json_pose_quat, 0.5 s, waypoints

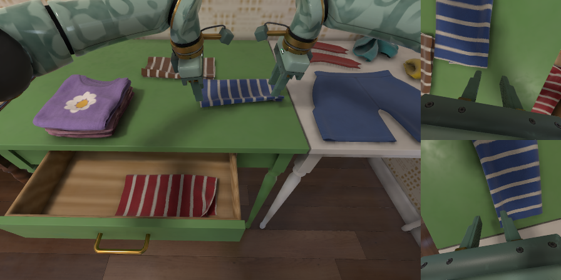R 690 -180 876, 15 12 -98, 99 0 15, 36. L 666 30 878, 15 -13 -98, -99 -1 -15, 36. Base. Head 0 50. Camera 223 0 1199, 64 0 -77, 0 -100 0
{"right": {"position": [0.690, -0.180, 0.876], "rotation": [0.010, 0.700, 0.708, 0.094], "gripper": 0.036}, "left": {"position": [0.666, 0.030, 0.878], "rotation": [0.009, -0.703, 0.705, -0.099], "gripper": 0.036}, "base": [0.000, 0.000, 0.000], "head": [0.001, 0.873]}

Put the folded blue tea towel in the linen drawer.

{"right": {"position": [0.722, -0.205, 0.864], "rotation": [0.013, 0.700, 0.708, 0.095]}, "left": {"position": [0.690, 0.005, 0.865], "rotation": [0.011, -0.703, 0.704, -0.102]}}
